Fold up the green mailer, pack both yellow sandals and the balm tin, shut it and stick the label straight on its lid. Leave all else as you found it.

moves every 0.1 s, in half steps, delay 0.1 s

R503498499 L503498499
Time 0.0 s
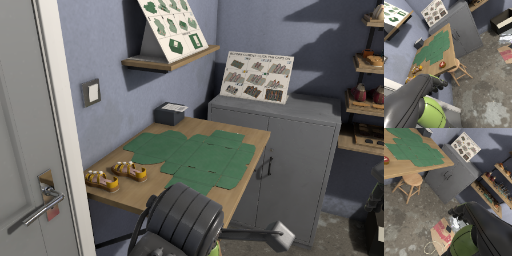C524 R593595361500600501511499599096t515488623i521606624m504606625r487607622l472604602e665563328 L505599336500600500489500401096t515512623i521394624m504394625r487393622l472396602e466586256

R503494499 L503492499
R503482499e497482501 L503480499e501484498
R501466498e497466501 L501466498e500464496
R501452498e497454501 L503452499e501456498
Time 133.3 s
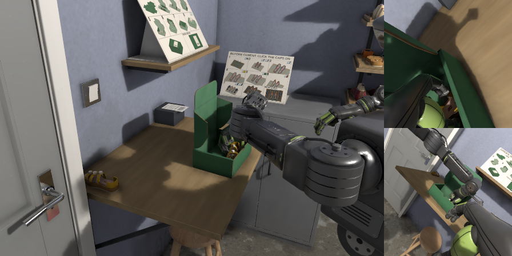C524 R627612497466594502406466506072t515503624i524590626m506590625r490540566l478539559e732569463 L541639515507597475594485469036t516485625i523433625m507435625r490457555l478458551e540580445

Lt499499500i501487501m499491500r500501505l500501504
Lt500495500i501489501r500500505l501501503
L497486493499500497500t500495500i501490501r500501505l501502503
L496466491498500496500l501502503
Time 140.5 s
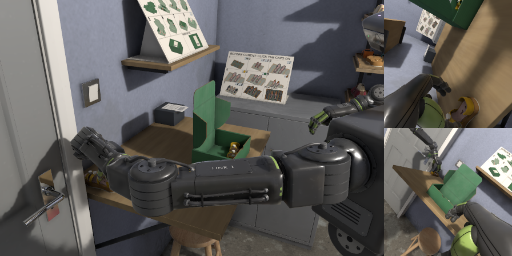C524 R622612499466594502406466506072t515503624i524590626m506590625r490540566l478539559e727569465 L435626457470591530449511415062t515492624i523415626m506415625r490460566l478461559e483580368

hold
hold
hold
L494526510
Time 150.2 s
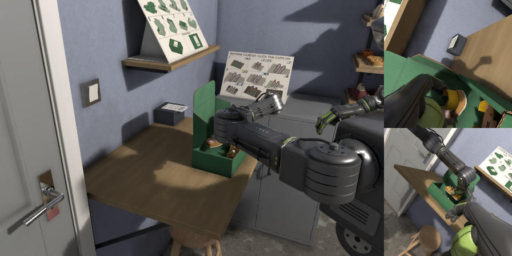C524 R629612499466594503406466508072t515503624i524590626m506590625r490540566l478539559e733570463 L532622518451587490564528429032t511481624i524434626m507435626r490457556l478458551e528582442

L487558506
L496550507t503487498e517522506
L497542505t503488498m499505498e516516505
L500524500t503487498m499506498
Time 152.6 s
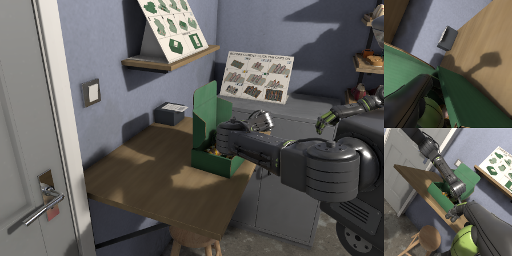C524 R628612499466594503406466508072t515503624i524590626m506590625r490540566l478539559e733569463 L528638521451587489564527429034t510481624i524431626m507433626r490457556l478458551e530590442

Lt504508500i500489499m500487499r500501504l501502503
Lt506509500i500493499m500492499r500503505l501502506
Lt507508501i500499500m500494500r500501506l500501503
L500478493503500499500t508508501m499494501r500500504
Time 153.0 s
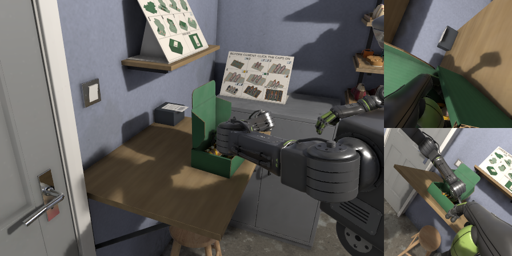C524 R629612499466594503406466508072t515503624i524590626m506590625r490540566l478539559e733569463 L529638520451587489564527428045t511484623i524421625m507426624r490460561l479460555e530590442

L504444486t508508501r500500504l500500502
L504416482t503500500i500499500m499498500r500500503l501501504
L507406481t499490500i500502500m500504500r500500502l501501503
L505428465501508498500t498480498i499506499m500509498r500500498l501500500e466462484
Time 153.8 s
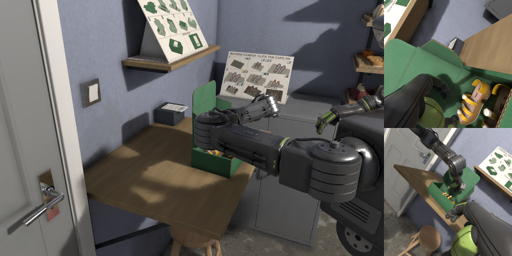C524 R628612499466594502406466508072t515503624i524590626m506590625r490540566l478539559e733569463 L529619506455589501552527419042t515481624i523424625m507423625r490460566l479461560e514580432

L492488422503534488500
L492492422502534489500
L492492422503534488500
L490492424503534488500
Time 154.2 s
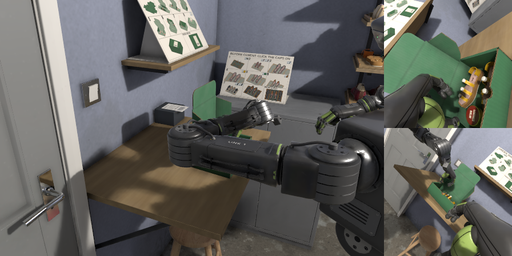C524 R628612499466594503406466508072t515503624i524590626m506590625r490540566l478539559e733570463 L528617491465593513532525409044t515483624i524424625m506423625r490460566l479461560e498581412

L489490423503534488500e458490381
L489490423503534488500
L489490423503534488500
L489492423502534489500
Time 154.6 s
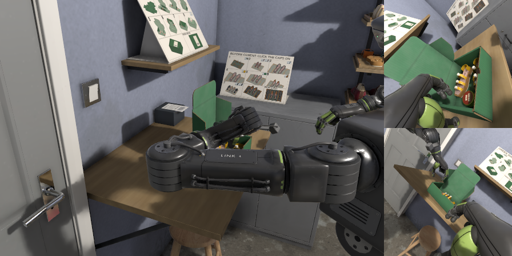C524 R628612499466594503406466508072t515503624i524590626m506590625r490540566l478539559e733570463 L527616475478595523510526404044t515483624i524424625m506423625r490460566l479461560e489580386

L489492425502534489500
L489494425503534488500
L489492425503534488500
L489492425503534488500
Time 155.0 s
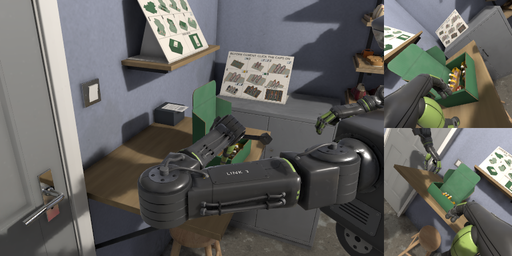C524 R628612499466594503406466508072t515503624i524590626m506590625r490540566l478539559e733570464 L525614459492595529488528405044t515483624i524424625m506423625r490460566l479461560e489577358

L488492427503532488500
L485494430502532489500
L486494431502532489500
L491494450501526491500
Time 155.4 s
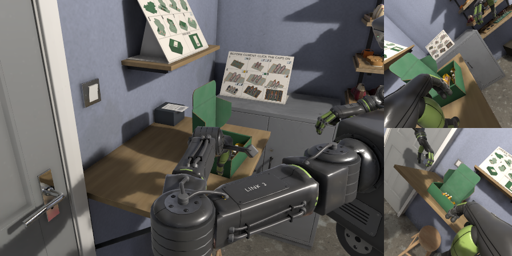C524 R628612499466594503406466508072t515503624i524590626m506590625r490540566l478539559e733570464 L524613443508595531467532411044t515483624i524424625m506423625r490460566l479461560e498575336

L496496476500514496500
hold
hold
L502500501
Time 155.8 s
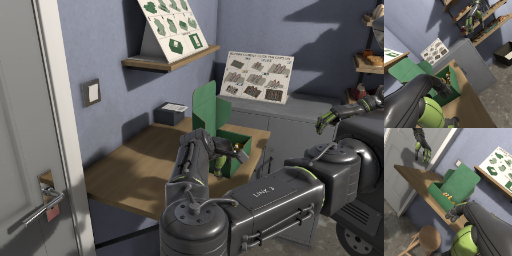C524 R628612499466594503406466508072t515503624i524590626m506590625r490540566l478539559e733570464 L523612438514594531461534415044t515483624i524424625m506423625r490460566l479461560e501574329

B501498503
B505491513
B511481527
B516471542
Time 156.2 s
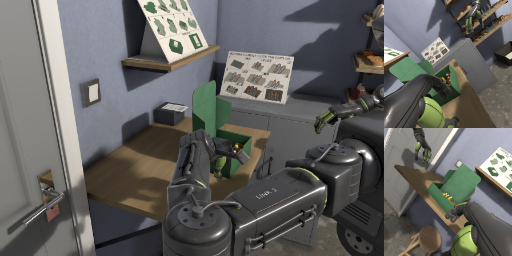C524 R626611500466594502406466505072t515503624i524590626m506590625r490540566l478539559e733570467 L523612437513594532463535414044t515483624i524424625m506423625r490460566l479461560e503574329

B521463553
B525457562
B529453569
B530451573
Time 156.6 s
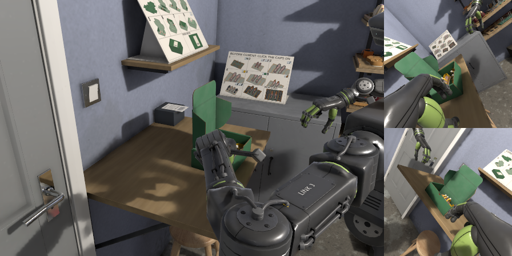C524 R618612518466594496407466490072t515503624i524590626m506590625r490540566l478539559e729570498 L527612438507594533477534409044t515483624i524424625m506423625r490460566l479461560e522574328

B530451573
B529453570
B527457565
B523461558
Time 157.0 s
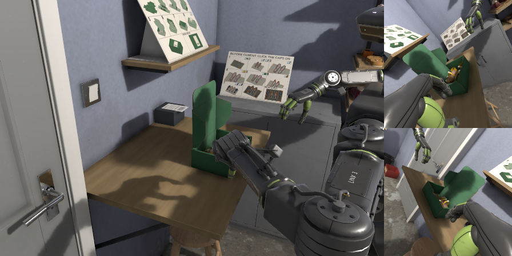C524 R601612537468594489411466470072t515503624i524590626m506590625r490540566l478539559e714570541 L529612440500594534498534406044t515483624i524424625m506423625r490460566l479461560e549574330

B518467548
B513477533
B507487518
hold
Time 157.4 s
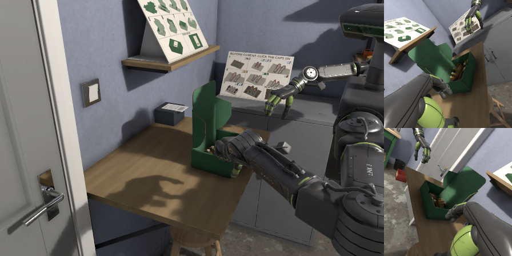C524 R590612546469594485416466459072t515503624i524590626m506590625r490540566l478539559e702568566 L532611441495594533509534406044t515483624i524424625m506423625r490460566l479461560e568573334

hold
hold
hold
hold
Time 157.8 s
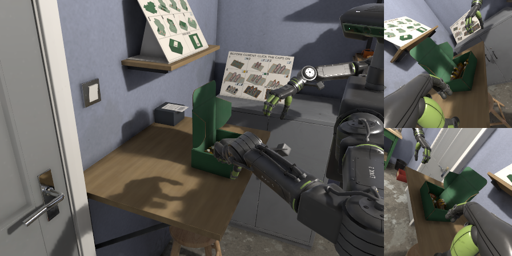C524 R588611544470594485416466458072t515503624i524590626m506590625r490540566l478539559e700569568 L530612439496594534510534407044t515483624i524424625m506423625r490460566l479461560e569573335

L508498510500500500500
hold
R506502501
hold
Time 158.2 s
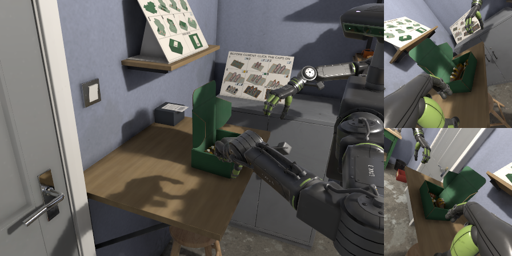C524 R589612546469594485416466458072t515503624i524590626m506590625r490540566l478539559e700568568 L531612440496594534510534407044t515483624i524424625m506423625r490460566l479461560e569574335

hold
Rt502501500i500502499
Rt525515501i500510498m500507501r500499503l500500501
Rt550541490i502534488m500521500r499504527l501498509
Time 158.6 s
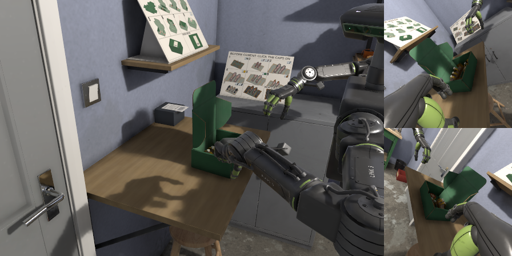C524 R589612546470594485416466458072t517503625i524591625m506590625r490540567l478539559e700568568 L530612440496594534510534407044t515483624i524424625m506423625r490460566l479461560e569573335

Rt554565472i502540482m499546491r494541552l494516537
Rt528578456i502538477m498550482r493586540l483557541
Rt493567457i501520485m498539478r491599505l480579520
Rt481541473i500510492r498570480l482567493
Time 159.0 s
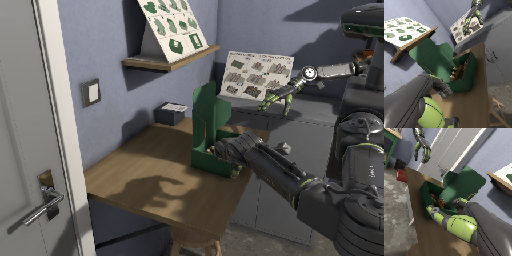C524 R589612546470594485416466458047t577576592i526635605m505640614r483596621l469568604e700568568 L531612440496594534510534407044t515483624i524424625m506423625r490460566l479461560e569573335

Rt488514491i500503497l495533484
Rt494500503i501496504m500486511r501501498l500510491
Rt494490512i502486512m500430521r503457521l503487508
Rt486484516i503481515m501394489r506408506l511443512
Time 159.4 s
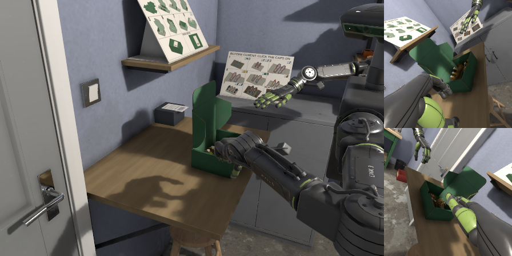C524 R589612546470594485416466458025t559600578i527638603m504643611r483640602l459619589e700568568 L531612440496594534510534407044t515483624i524424625m506423625r490460566l479461560e569573335

Rt479479516i502478515m501410451r507402461l517420483
Rt480487508i501485508m501455440r505436442l515436458
Ri500489505r502481455l510472457
Rt494498499i500494502l504497479
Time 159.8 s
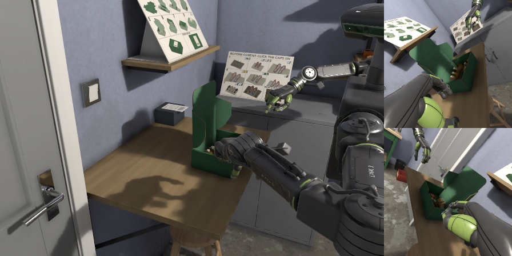C524 R589612546470594485416466458000t536581595i529614619m505540570r490536570l476537569e700568568 L531612440496594534510534407044t515483624i524424625m506423625r490460566l479461560e569573335

Rt499497500m500500496r500501494l501500494
Rr500501495l500501495 Lt502500500i500497500
Rm500500499 Lt524488499i501488500m500491502r500501503
Rl501500498 Lt547466489i502458491m500472503r499496527l500501509
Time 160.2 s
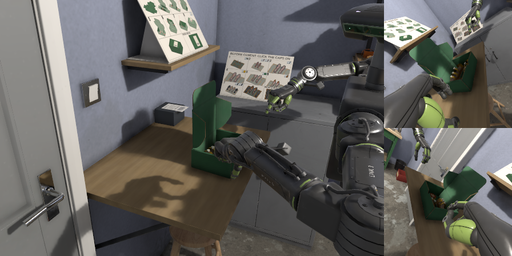C524 R589612546470594485416466458000t533578594i529610621m505540564r490537559l478537556e700568568 L531612440496594534510534407045t516483624i524422625m506423625r490460566l479461560e569573335

Rt499500500l501500499 Lt551445472i503443479m499448494r495459553l494484537
Lt528433457i502449473m498438479r493407536l484445542
Lt495440457i501473480m498453476r493401505l481422520
Lt484463473i500490490r497432479l484434494
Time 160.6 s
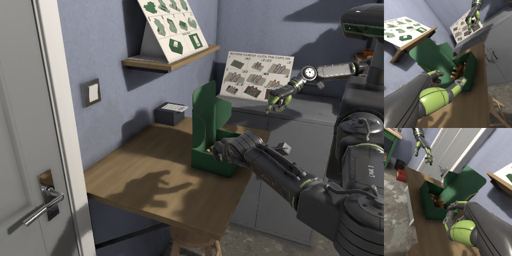C524 R589612546470594485416466458000t532578595i529610621m505540564r490537558l478537554e700568568 L531612440496594534510534407044t573422593i527363604m505363616r484400621l469432604e569573335

Lt488484487i500496495m500491491l495467485
Lt494496498r500493493l501491493
R496504495501496498500 L502506513499504502500t498498499l501494493
R470510477506486494500 L493522534494516501500i500499500m500499499
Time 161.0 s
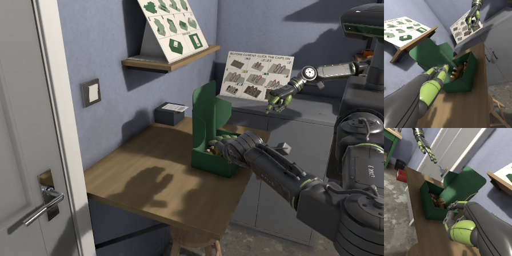C524 R589612545470594485416466458000t532578595i529610621m505540564r490537558l478537554e700568568 L531612440496594534510534407029t557396574i527357597m504347603r482356598l461382590e569573335

R444516461509476489500 L485538552493526500500t499500501
R433520456510472487500 L480544560493528500500t499500501
R434520455512472488500 L482544560493528500500t501501501i500500499
R439516453512472488500 L487542555492528502500t500501500i500501500
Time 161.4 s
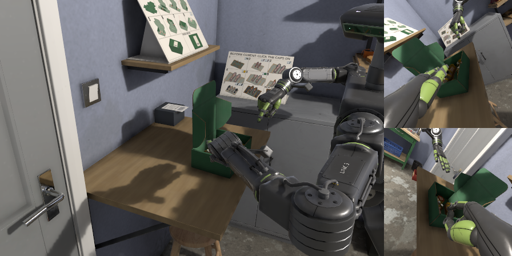C524 R576615537480597486422476442000t532578595i529610621m505540564r490537558l478537554e682578578 L526620450502596530493530405030t556396574i527356597m504347602r482355597l460378585e554576344

R443514451512472488500 L490540555492528502500t501500500
R442516450512472488500 L489540556492528502500t499500500i500501500
R438518452512472488500e348522491 L489542549493524500500i500501500
R435518453512472488500e351512479 L495546527497514501500i500497496
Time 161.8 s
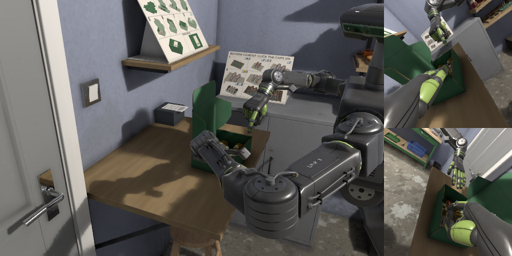C524 R563619526492599492434489426000t532578595i529610621m505540564r490537558l478537554e653588582 L523629462507597522472523407028t556396574i526360601m504347602r482355597l460377585e539581359

R448514459510476492500e374508472 L503552507
R476506474505486496500e425506480 L507554497
Re464500490 L507544497
L508532498i500503503l500501501
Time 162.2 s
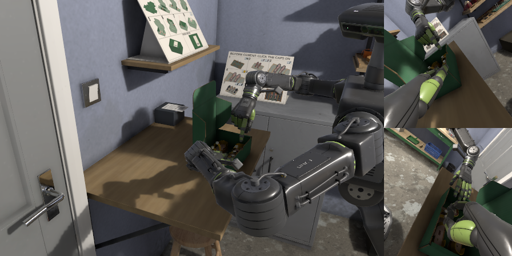C524 R553621519499600497445497417000t532578595i529610621m505540564r490537558l478537554e633589578 L522639464508597524468525408031t555396574i526354594m504347602r482354596l460377584e536585364

R501502506 L506526499i501504504l500502503
L504524498r501503504
Li501505505r501504505
Li501505505m500501501l500501502
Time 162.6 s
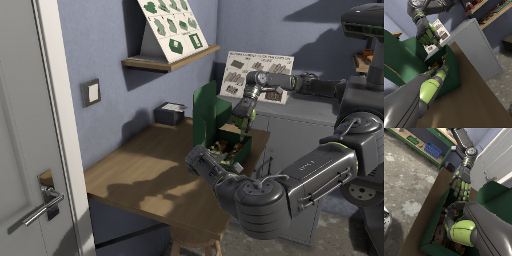C524 R553621520498600497445496417000t532578595i529610621m505540564r490537558l478537554e632589578 L522639464508596527469528409031t555396574i527353593m504346601r482352594l460377584e536586363

R503502502 Li501506505
R503518502 Lr500505506
R503540502 Ll501502502
R503554502 Li501504503r500507508
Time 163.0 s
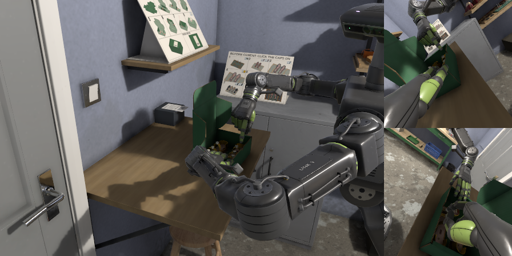C524 R553624520498600497445496417000t532578595i529610621m505540564r490537558l478537554e633590578 L522640464507596527469528409030t555396574i527357596m505345600r483351593l460377585e537586363

R503556502 Lm500502503
R496538502 Lm500503503r500508509l501501501
R490514501 Li501503503m499503504r499508509
R484502499 Li500501502m499504504
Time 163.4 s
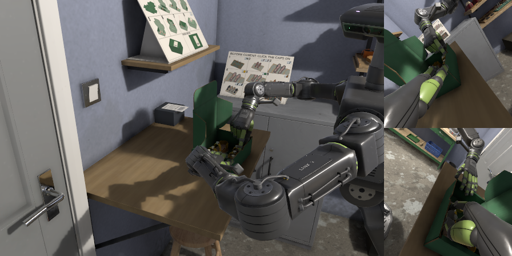C524 R553633520498600497445496417000t532578594i529610621m505540564r490537558l478537554e634594577 L522640464507596527469528409029t555396574i527358596m505346600r483353594l460377585e537586363

R482500498 Li500502503m499503504r499508509
R484500499 Li500501502
R484500499 Li500503503r499509510l502501502
R490500501i499499501 Li500503504m500504505
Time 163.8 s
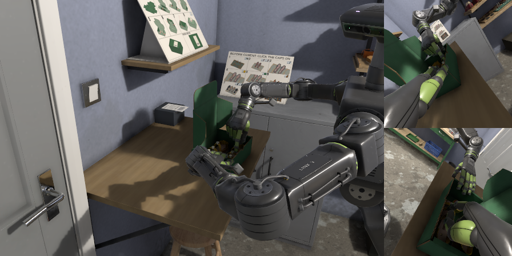C524 R549633519498600497445496417000t532578594i529610621m505540564r490537558l478537554e630595576 L522640464507596527469528409030t555396574i527357596m504345600r482353594l459377585e537586363

Lm500504505r499509510
R512482503i499500501 Lr499509511
R525458506 L507518497m499504504r499510511l502500500
R529442506 L507488497i500503504m499503504r499511512
